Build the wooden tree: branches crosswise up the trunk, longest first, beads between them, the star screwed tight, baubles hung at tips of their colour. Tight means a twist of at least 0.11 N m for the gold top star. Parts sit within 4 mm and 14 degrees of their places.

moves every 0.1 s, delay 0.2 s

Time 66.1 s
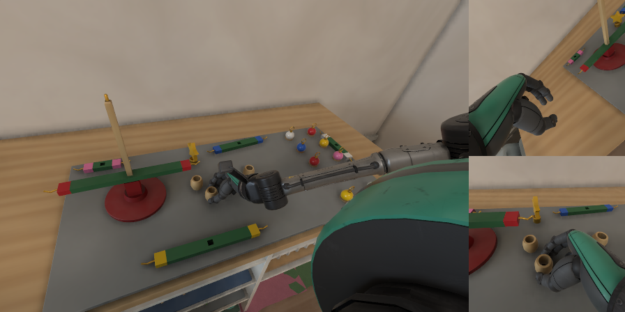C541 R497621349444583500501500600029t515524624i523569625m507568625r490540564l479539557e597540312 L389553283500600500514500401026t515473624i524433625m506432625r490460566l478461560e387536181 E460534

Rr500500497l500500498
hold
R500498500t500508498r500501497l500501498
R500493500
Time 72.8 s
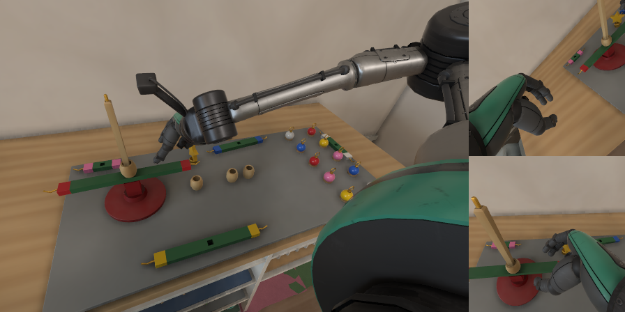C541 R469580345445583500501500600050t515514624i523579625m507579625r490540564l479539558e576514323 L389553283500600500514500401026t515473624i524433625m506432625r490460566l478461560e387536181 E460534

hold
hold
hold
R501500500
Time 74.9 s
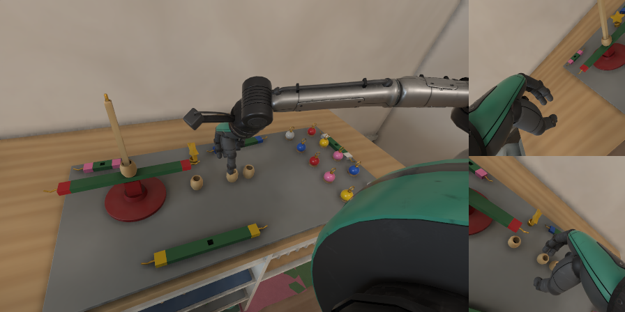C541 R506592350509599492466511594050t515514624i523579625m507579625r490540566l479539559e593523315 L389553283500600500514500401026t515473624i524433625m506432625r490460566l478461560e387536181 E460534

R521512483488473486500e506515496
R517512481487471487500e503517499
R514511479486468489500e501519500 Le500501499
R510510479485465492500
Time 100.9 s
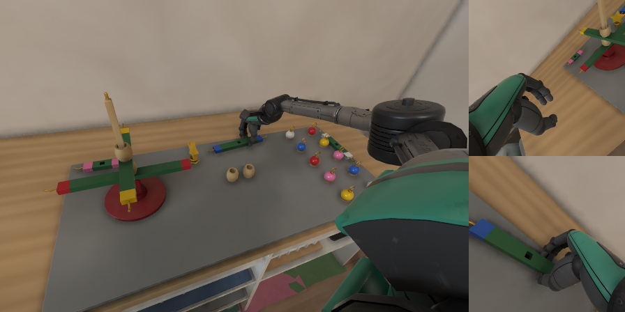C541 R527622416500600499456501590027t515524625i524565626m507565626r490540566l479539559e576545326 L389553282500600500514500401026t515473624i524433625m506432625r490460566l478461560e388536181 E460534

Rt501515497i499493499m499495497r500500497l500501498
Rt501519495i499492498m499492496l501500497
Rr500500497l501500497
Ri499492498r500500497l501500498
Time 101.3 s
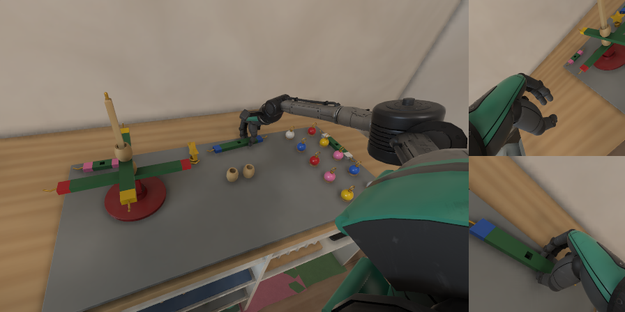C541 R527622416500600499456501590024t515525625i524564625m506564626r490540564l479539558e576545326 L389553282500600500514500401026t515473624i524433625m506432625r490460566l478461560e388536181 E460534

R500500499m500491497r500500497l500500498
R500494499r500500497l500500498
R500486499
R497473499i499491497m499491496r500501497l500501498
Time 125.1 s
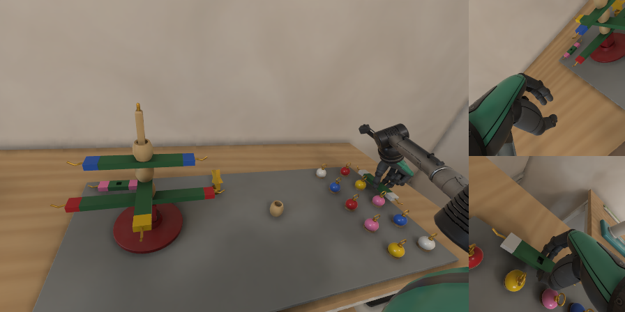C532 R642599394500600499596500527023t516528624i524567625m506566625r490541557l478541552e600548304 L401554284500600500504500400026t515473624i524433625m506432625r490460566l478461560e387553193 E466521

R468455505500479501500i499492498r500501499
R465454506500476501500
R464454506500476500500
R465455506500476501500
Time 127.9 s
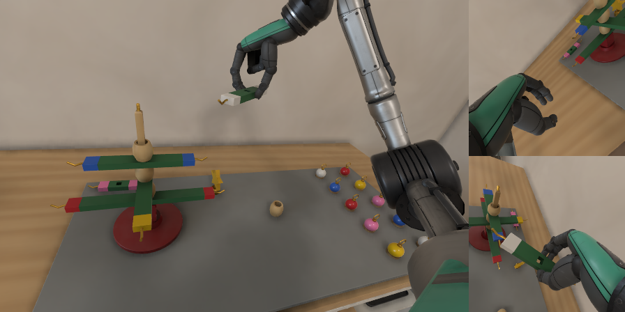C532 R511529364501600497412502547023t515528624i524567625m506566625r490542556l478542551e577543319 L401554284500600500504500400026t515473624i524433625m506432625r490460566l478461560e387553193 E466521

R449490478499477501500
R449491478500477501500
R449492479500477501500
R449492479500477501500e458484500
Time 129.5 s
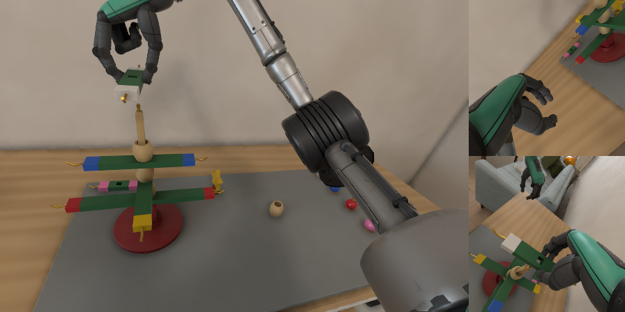C532 R463525344501600498404501472023t515528624i524566625m506566624r490543556l478542551e538531323 L401554284500600500504500400026t515473624i524433625m506432625r490460566l478461560e387553193 E466521

R502518500500499500500
R501518500
R500517500
R500517500
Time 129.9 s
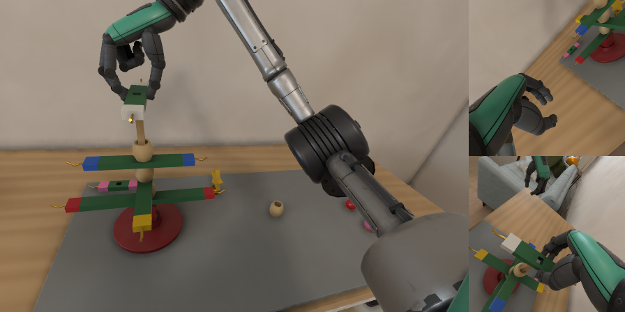C532 R464532344501600499404501470023t515528624i524566625m506566624r490543556l478542551e540536323 L401554284500600500504500400026t515473624i524433625m506432625r490460566l478461560e387553193 E466521

R500522500
R500527500
R500528500
R499525500
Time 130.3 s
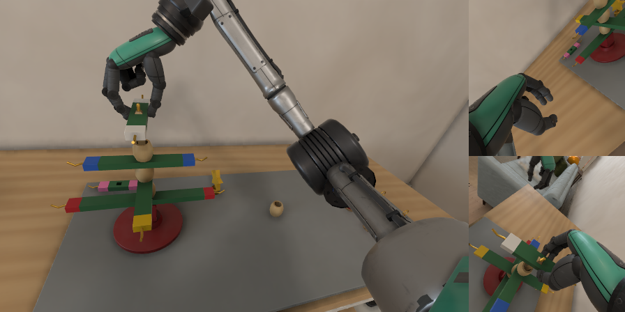C532 R464541344501600499404501471023t515528624i524566625m506566624r490543556l478542551e543542324 L401554284500600500504500400026t515473624i524433625m506432625r490460566l478461560e387553193 E466521

R500517499e508507500
R500509500
hold
hold
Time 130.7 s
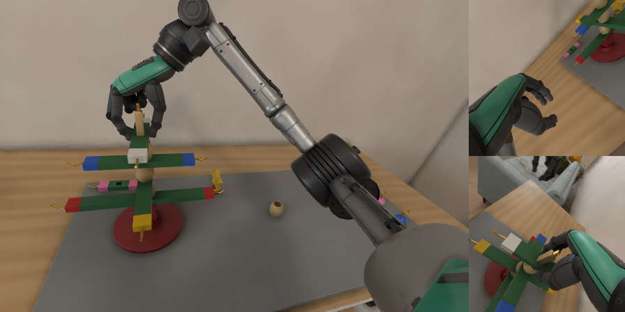C532 R464551344502600499404501471023t515528624i524566625m506566624r490543556l478542551e546547323 L401554284500600500504500400026t515473624i524433625m506432625r490460566l478461560e387553193 E466521

hold
Rt500507498i499496499m500496498
Rt500501500i500500501m500499500
Rt500499500i500501500m500501500
R500499500t500499500i500502500m500502500
R500496502t500498500i500502500m500502500
R499490505t500501500i500500499m500499500
R499482510t500495500i500505500m500505500r500500501l500500501
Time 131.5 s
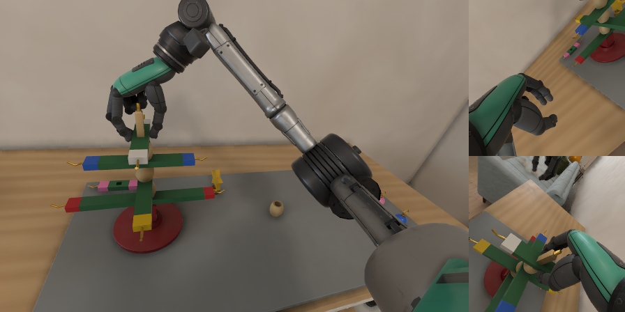C532 R464551345501600499404501471027t515526624i524568626m506567625r490543556l478542551e547547323 L401554284500600500504500400026t515473624i524433625m506432625r490460566l478461560e387553193 E466521

R501478516499501500500t500489500i500511500m500511500r500497503l500499503
R509480525497502500500r500497504l501497504
R518486534495504500500r500499506l500499504
R528493540493505500500r500500505l500500502
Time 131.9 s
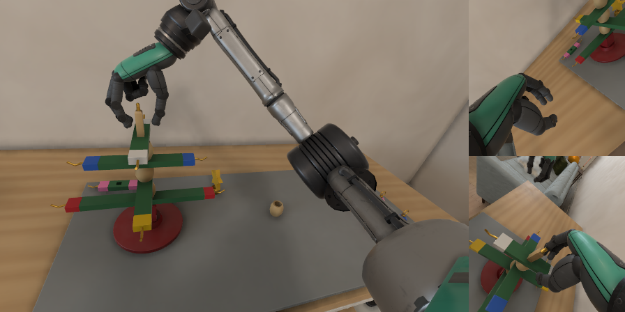C532 R464544349501600498404500471038t515521625i524574626m506573625r490542557l478541552e543542324 L401554284500600500504500400026t515473624i524433625m506432625r490460566l478461560e387553193 E466521

R534500539492506499500r500499503l500500502
R539511529491506499500r500500502
R543521516491506499500r500500502l500500502
R547529506492507499500
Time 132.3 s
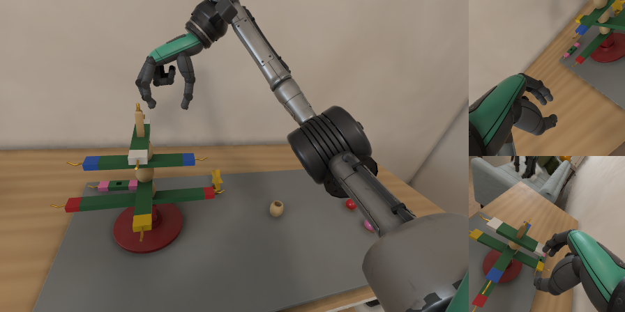C532 R474541364501599487403498478050t515514624i524579625m506579625r490540564l478540556e542536323 L401554284500600500504500400026t515473624i524433625m506432625r490460566l478461560e387553193 E466521

R548533499491507499500l501500502e546527497
R548535496491506499500m501501501l501499502
R548535495490506498500l501500501
R548536496490506498500l500500501
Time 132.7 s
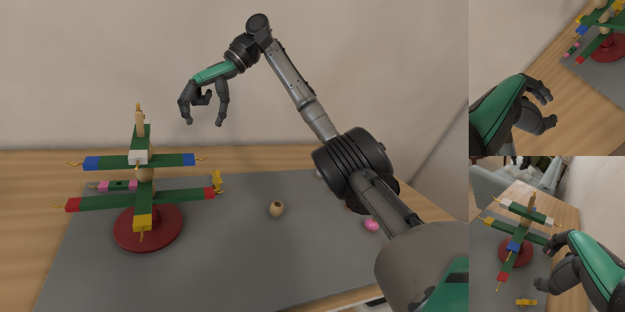C532 R494553367500597474401497488050t515514624i524579625m506579625r490540566l478540558e556545323 L401554284500600500504500400026t515473624i524433625m506432625r490460566l478461560e387553193 E466521

R549537496490507499500
R549537496490507499500
R549536495490506499500
R549536495490506499500
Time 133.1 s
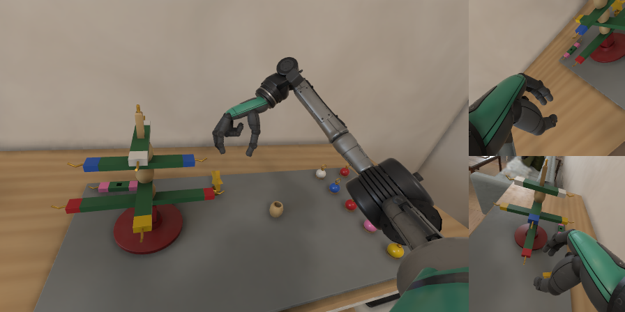C532 R514568365498592461400497498051t515514624i524579625m507580626r490540566l479539560e575554318 L401555285500600500504500400026t515473624i524433625m506432625r490460566l478461560e387553193 E466521

R548536496490506499500
R543535496491506499500e522500487
R535533497493505499500
R523525498496503499500
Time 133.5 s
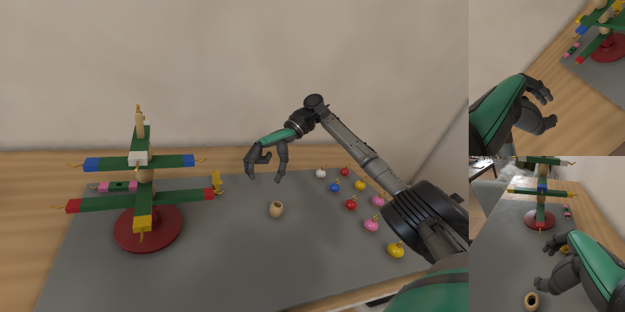C532 R535584363495586449400499508051t515514624i524579625m507580626r490540566l479539560e588557311 L401554285500600500504500400026t515473624i524433625m506432625r490460566l478461560e387553193 E466521

R512516499
R504507499499500500500
hold
hold
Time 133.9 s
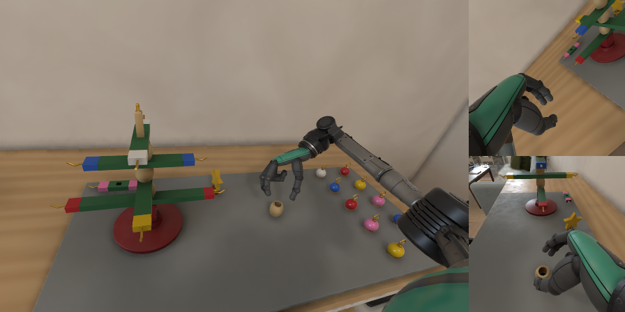C532 R546594361493582443401500513051t515514624i524579625m507580626r490540566l479539560e592557308 L401554284500600500504500400026t515473624i524433625m506432625r490460566l478461560e387553193 E466521

R500500500
R500501500
R500504500
R499510500501500499500t500503500i500497500m500497500
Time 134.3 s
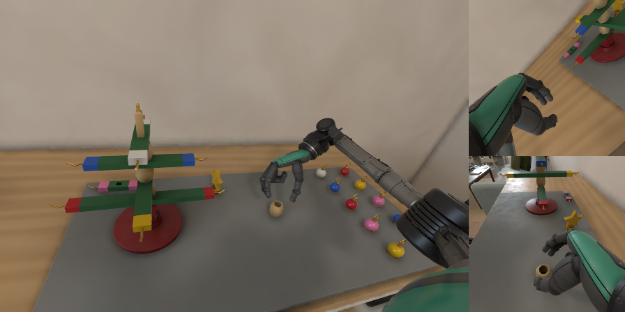C532 R546595361493582443401500513051t515514624i524579625m507580626r490540566l479539560e592558308 L401554284500600500504500400026t515473624i524433625m506432625r490460566l478461560e387553193 E466521

R499518499t500505500i500495500m500494500
R499523499t500505500i500495500
R500520500t500504500i500495500m500494500
R500514500t500504500i500495500m500494500
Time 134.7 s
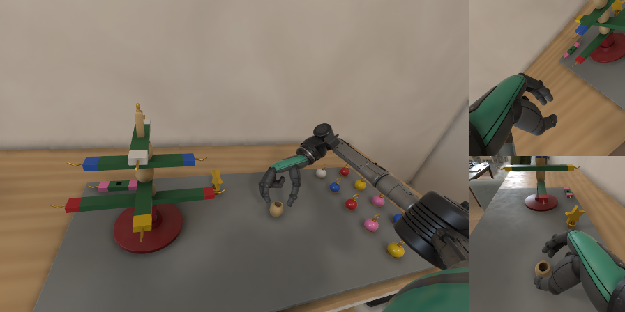C532 R546600361493582443401501513043t515518624i524576626m507576626r490540566l479539560e592559308 L401554285500600500504500400026t515473624i524433625m506432625r490460566l478461560e387553193 E466521

R500507500t500504500i500495500m500494500
Rt500504500i500495500m500494500
R500500500t499504500i500494500m500494500
Rt499500500i500497500m500499500
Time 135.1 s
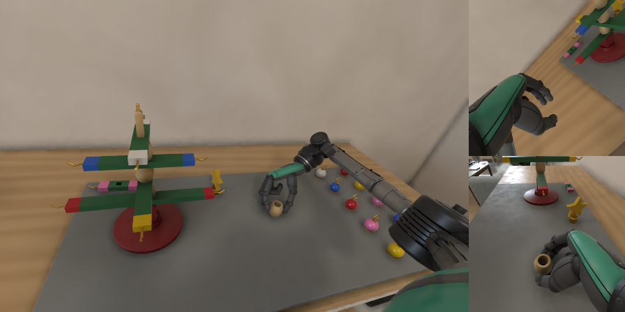C532 R546606361493582443401501513032t516522625i524570626m507569626r490540566l479539560e590561308 L401554284500600500504500400026t515473624i524433625m506432625r490460566l478461560e387553193 E466521

Rt500505499m499498498l500500499
Rt501510498i499497499m499496498r500500497l500500497
Rl501500497
Rt500510498i499495499m500495499r500500497
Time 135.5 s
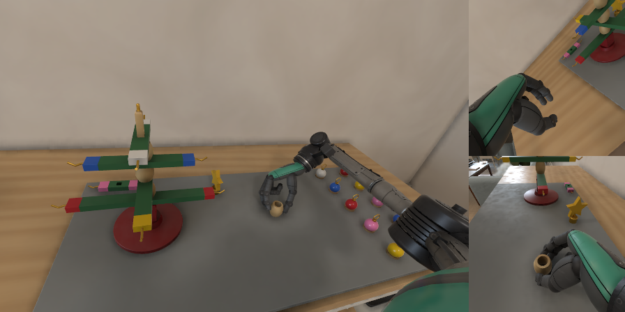C532 R546606361493582443401501513030t515522625i524568626m506567625r490540566l479539559e590561308 L401554285500600500504500400026t515473624i524433625m506432625r490460566l478461560e387553193 E466521

Rr500500497l501501498
Rl500500498
Rr500500497l500500498
Rr500500497l500500498
R500499500
R500492500r499501498l500501498
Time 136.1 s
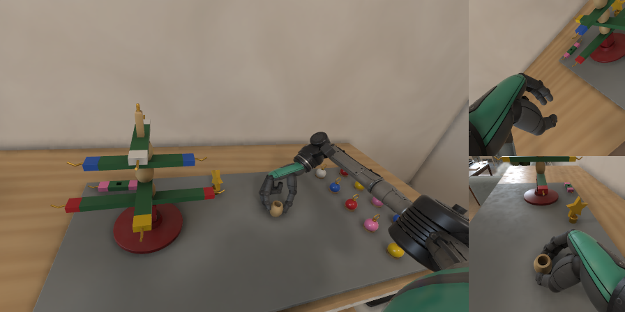C532 R546606361493582443401501513029t515523624i523567626m506567626r491540560l479539555e590561308 L401554284500600500504500400026t515473624i524433625m506432625r490460566l478461560e387553193 E466521

R500484500
R496471499
R490460497r500502499l500501499
R479454494
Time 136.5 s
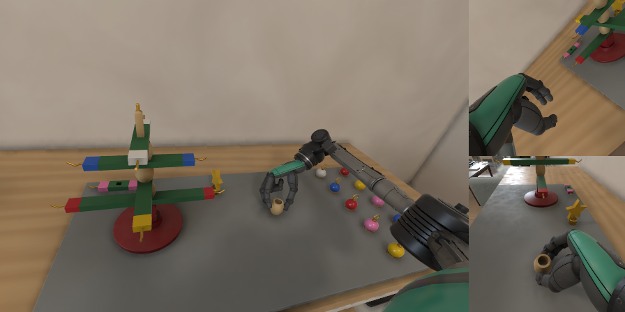C532 R546603361493582443401501513029t515523624i523567626m506567626r490541558l479541552e591560308 L401554284500600500504500400026t515473624i524433625m506432625r490460566l478461560e387553193 E466521

R469452492
R462452491e492492508
R460452491e487493511
R459451490e482494514
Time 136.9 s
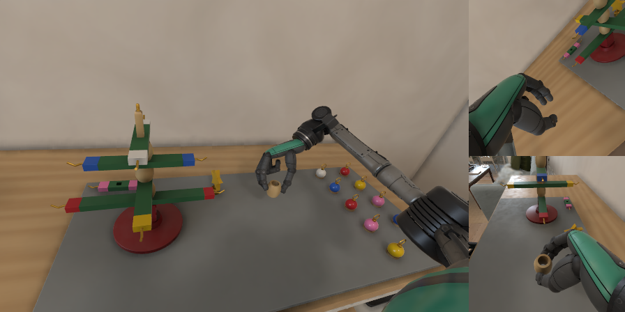C532 R537584359494582444401501513029t515523624i523567626m506567626r490542557l478542551e591557309 L401554285500600500504500400026t515473624i524433625m506432625r490460566l478461560e387553193 E466521

R459452490e478495515
R459452490e475493515
R458452490499500501500e470491516
R455455489e466489516
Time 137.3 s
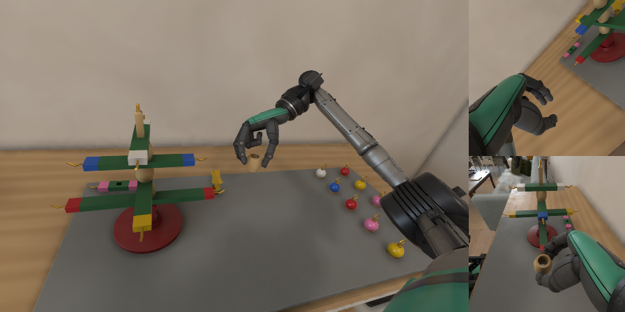C532 R520564355494582443401501513029t515523624i523567626m506567626r490542557l478542551e584554314 L401554284500600500504500400026t515473624i524433625m506432625r490460566l478461560e387553193 E466521

R453459488e463487515
R449462488e461485512
R447464487
R446466486
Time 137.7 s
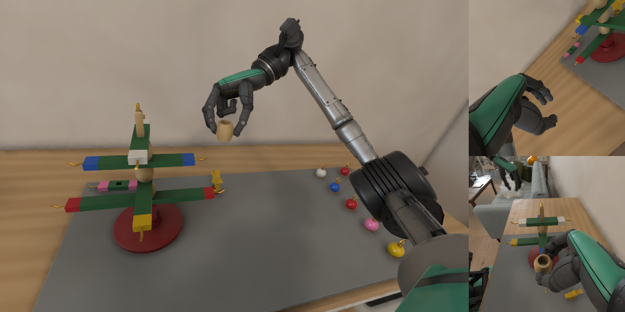C532 R500544351493581442401501513029t515523624i523567626m506567626r490542557l478542551e570549321 L401554284500600500504500400026t515473624i524433625m506432625r490460566l478461560e387553193 E466521

R447468487
R451472488
R458478489
R473490493
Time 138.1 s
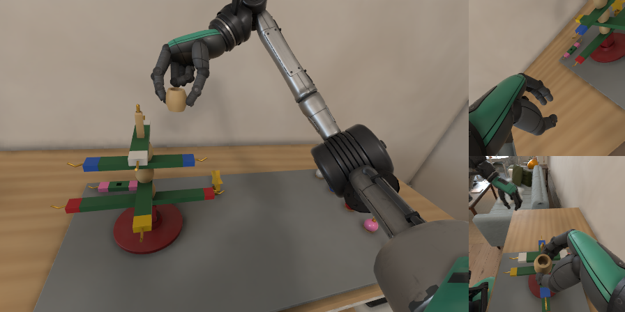C532 R477530346493581442401501512029t515523624i523567626m506567626r490542557l478542551e551541324 L401554285500600500504500400026t515473624i524433625m506432625r490460566l478461560e387553193 E466521

R487499497
R496502500500500501500
hold
hold
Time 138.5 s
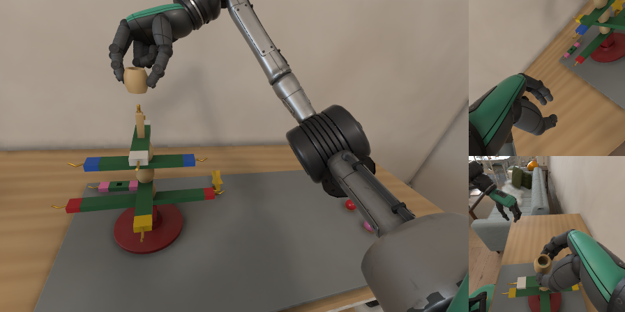C532 R465525343493581442401501513029t515523624i523567626m506567626r490542557l478542551e541536324 L401554285500600500504500400026t515473624i524433625m506432625r490460566l478461560e387553193 E466521

R500499499
hold
hold
R501504500501500499500
R501508500503500499500
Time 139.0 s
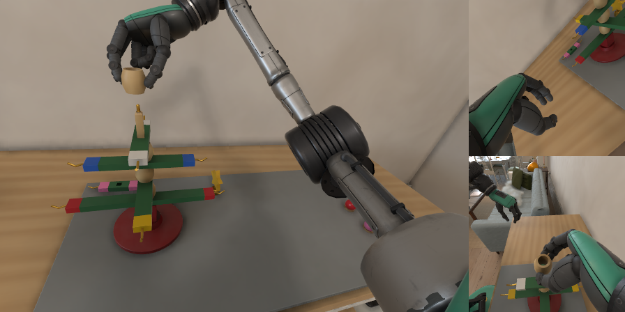C532 R464525342493581442401500512029t515523624i523567626m506567626r490542557l478542551e540536323 L401554285500600500504500400026t515473624i524433625m506432625r490460566l478461560e387553193 E466521

R501513500503500499500
R501515500
R501517500
R501516500
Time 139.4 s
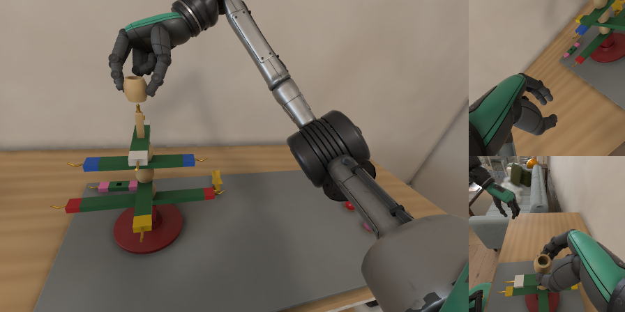C532 R464529343494583445401501512029t515523624i523567626m506567626r490542557l478542551e542538324 L401554285500600500504500400026t515473624i524433625m506432625r490460566l478461560e387553193 E466521

R500519500e509509501
R500521500
R500523500
R500522500
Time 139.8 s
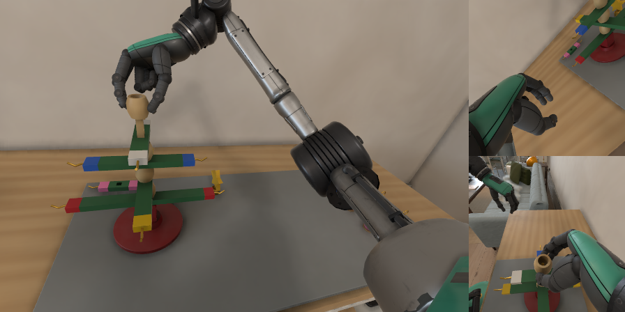C532 R465537343494583445401501512029t515523624i523567626m506567626r490542557l478542551e545542324 L401554284500600500504500400026t515473624i524433625m506432625r490460566l478461560e387553193 E466521

R500516499
R500508500
R500502500
hold
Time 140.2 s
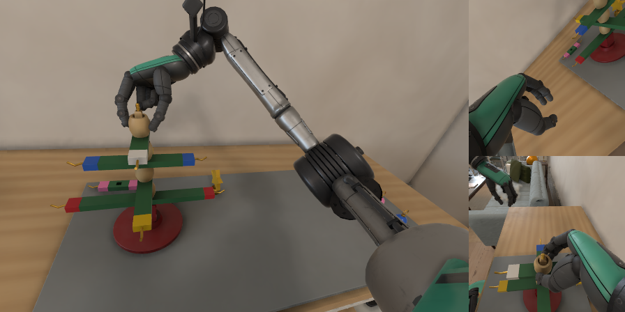C532 R464545343494583445401501512029t515523624i523567626m506567626r490542557l478542551e548547323 L401554284500600500504500400026t515473624i524433625m506432625r490460566l478461560e387553193 E466521

hold
Rt500505499i500497499m500498499
Rt499500500i500499500m500499500
Rt500499500i500501500m500501500
Rt500499500i500502500m500502500
